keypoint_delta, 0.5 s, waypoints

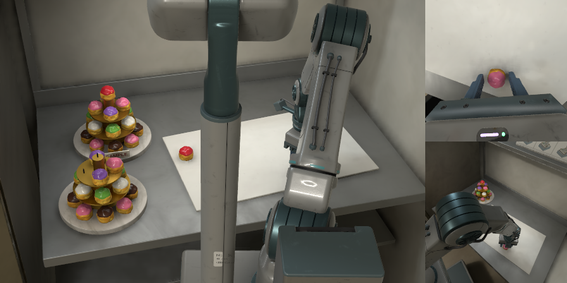R 244 1036 1263, 0 100 0, 65 0 76, 52. Camera 1068, 1 61 79, 100 -1 0

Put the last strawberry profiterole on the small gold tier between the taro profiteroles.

R499506500505499506496499495
